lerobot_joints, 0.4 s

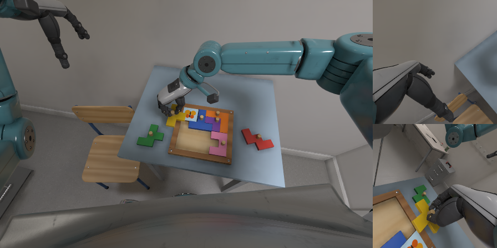R joints 86 25 -96 96 93 -46 -27, 436 14 92, 1 0 -100, -3 100 0, 6, tips 15 35 124, 22 58 126, 4 53 125. L joints 57 25 -11 112 36 -115 16, 530 249 284, 0 0 -100, -99 17 0, 96, tips 15 12 123, 21 -106 124, 4 -106 125. Torso joints 303. Camera 136 -6 540, 48 -4 -87, -9 -100 0
{"right_j1.pos": 85.5, "right_j2.pos": 25.2, "right_j3.pos": -96.1, "right_j4.pos": 96.3, "right_j5.pos": 93.3, "right_j6.pos": -45.8, "right_j7.pos": -26.6, "right_grip.pos": 6, "right_thumb_x.pos": 15.0, "right_thumb_y.pos": 34.7, "right_thumb_z.pos": 124.2, "right_index_x.pos": 21.8, "right_index_y.pos": 57.6, "right_index_z.pos": 125.7, "right_middle_x.pos": 4.1, "right_middle_y.pos": 53.4, "right_middle_z.pos": 124.9, "left_j1.pos": 57.4, "left_j2.pos": 24.7, "left_j3.pos": -11.2, "left_j4.pos": 111.8, "left_j5.pos": 36.3, "left_j6.pos": -115.4, "left_j7.pos": 16.2, "left_grip.pos": 100, "left_thumb_x.pos": 15.2, "left_thumb_y.pos": 12.0, "left_thumb_z.pos": 123.1, "left_index_x.pos": 21.2, "left_index_y.pos": -105.7, "left_index_z.pos": 124.2, "left_middle_x.pos": 4.1, "left_middle_y.pos": -106.2, "left_middle_z.pos": 125.3, "t1.pos": 302.6}

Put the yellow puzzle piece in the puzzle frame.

{"right_j1.pos": 81.8, "right_j2.pos": 31.2, "right_j3.pos": -98.6, "right_j4.pos": 103.3, "right_j5.pos": 91.1, "right_j6.pos": -43.9, "right_j7.pos": -30.7, "right_grip.pos": 0, "right_thumb_x.pos": 16.0, "right_thumb_y.pos": 41.3, "right_thumb_z.pos": 122.3, "right_index_x.pos": 21.1, "right_index_y.pos": 52.4, "right_index_z.pos": 124.2, "right_middle_x.pos": 4.2, "right_middle_y.pos": 52.7, "right_middle_z.pos": 124.2, "left_j1.pos": 57.4, "left_j2.pos": 24.7, "left_j3.pos": -11.3, "left_j4.pos": 111.8, "left_j5.pos": 36.2, "left_j6.pos": -115.3, "left_j7.pos": 16.2, "left_grip.pos": 100, "left_thumb_x.pos": 15.2, "left_thumb_y.pos": 12.0, "left_thumb_z.pos": 123.1, "left_index_x.pos": 21.2, "left_index_y.pos": -105.7, "left_index_z.pos": 124.2, "left_middle_x.pos": 4.1, "left_middle_y.pos": -106.2, "left_middle_z.pos": 125.3, "t1.pos": 302.9}
